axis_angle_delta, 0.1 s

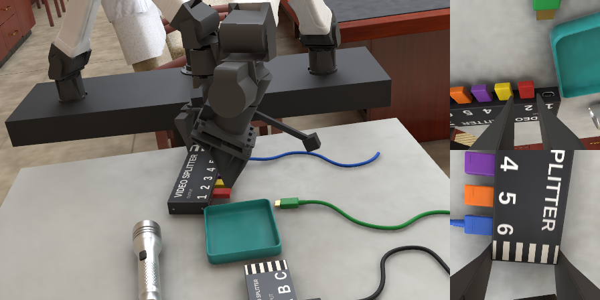R 330 27 20, 18 -4 -98, -16 -99 1, 70. L 484 74 44, -8 -49 -87, 99 -15 0, 27. Camera 1270 110 513, -88 -5 -47, 1 99 -11

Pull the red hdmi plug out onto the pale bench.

right position: 0.0 0.0 0.0; rotation: -0.92 0.39 -0.04 0.1; gripper: 6.0
left position: 0.1 0.0 0.0; rotation: -0.46 -0.89 0.05 0.2
